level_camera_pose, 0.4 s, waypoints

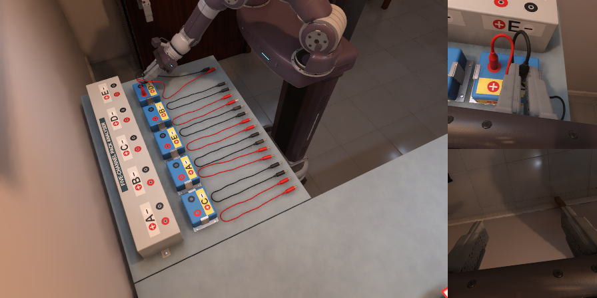R -332 744 1182, 0 100 0, 44 0 -90, 94. L -283 784 833, -75 58 -32, -38 1 92, 11. Base. Camera 870, 0 84 54, 100 0 0
R417686545500600500544500410094 L429696458425558468462501592011 B500500500

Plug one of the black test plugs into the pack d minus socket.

L423696457428558462454501589000
